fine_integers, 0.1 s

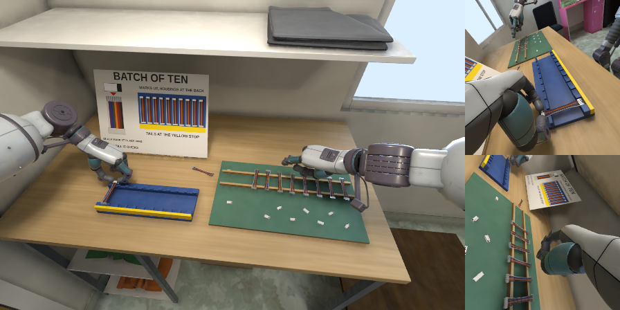R 657 -242 92, 41 -10 -90, 57 80 17, 0, tips 44 96 117, 40 136 150, 7 50 80. L 667 386 27, -19 -2 -98, 0 100 -2, 3, tips 24 -41 133, 27 -72 136, 9 -55 79. Base. Head 0 46. Camera 203 0 629, 70 0 -72, 0 -100 0
65715,-24186,9158,8709,25591,529,0,4404,9606,11682,4044,13602,14969,732,4963,8017,66700,38563,2710,-59,-29544,234,268,2430,-4081,13329,2699,-7244,13600,891,-5533,7893,0,0,0,-10,7980

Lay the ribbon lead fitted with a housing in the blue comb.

65709,-24185,9156,8709,25591,530,0,4396,9597,11699,4028,13652,14923,728,4965,8008,66705,38562,2722,-61,-29549,225,0,2480,-4331,13179,2749,-6894,13400,893,-5539,7889,2,10,4,-8,7981
